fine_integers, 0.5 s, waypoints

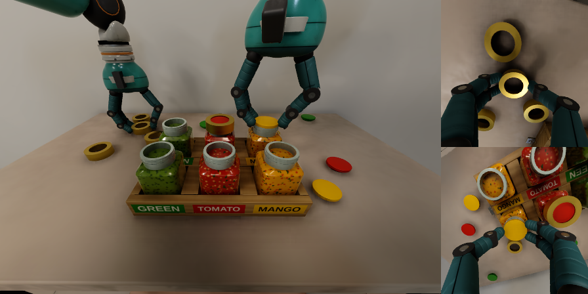R 425 -79 96, 0 -3 -100, 37 93 -3, 33, tips 0 -25 145, 12 25 146, -12 25 146. L 554 211 18, -1 0 -100, 16 -99 0, 39, tips 0 28 144, 12 -27 146, -12 -28 146. Base. Head 0 35. Camera 196 0 195, 82 0 -57, 0 -100 0
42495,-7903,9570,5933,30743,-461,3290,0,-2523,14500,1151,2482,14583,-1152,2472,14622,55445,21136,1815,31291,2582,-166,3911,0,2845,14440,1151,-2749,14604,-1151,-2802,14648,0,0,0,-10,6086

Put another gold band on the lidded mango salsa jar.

42477,-7910,9582,5932,30740,-452,3814,0,-2846,14521,1152,2791,14598,-1152,2780,14635,54284,17905,5952,30385,8148,-73,2446,0,-415,13037,1151,-192,13756,-1152,-248,13759,-1,1,0,-12,6078
